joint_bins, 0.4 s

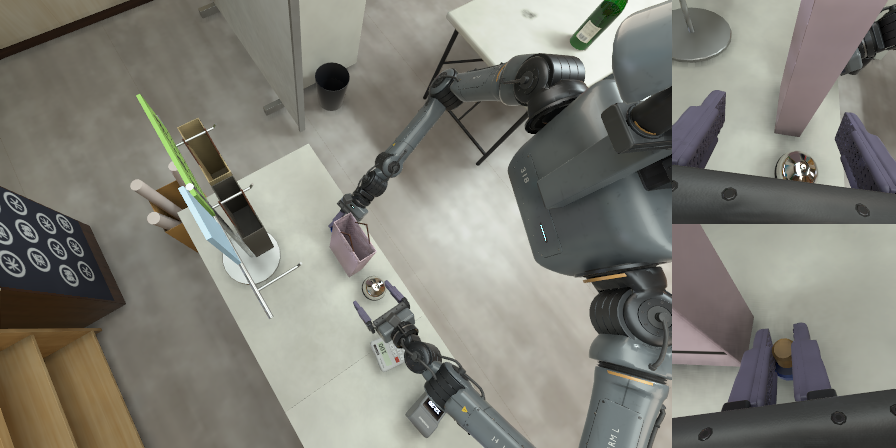R joints 10 40 -56 89 0 -13 -142, 482 -138 36, 66 47 -58, 58 -82 0, 18. L joints 78 66 -121 120 0 2 -119, 425 128 241, 35 -78 -53, -91 -41 1, 94. Torso joints 683. Base. Camera 593 184 1186, -10 -28 -96, -99 14 6

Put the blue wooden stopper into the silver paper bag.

156 167 136 163 67 143 151 41 128 128 128 128 128 128 128 255 128 128 128 128
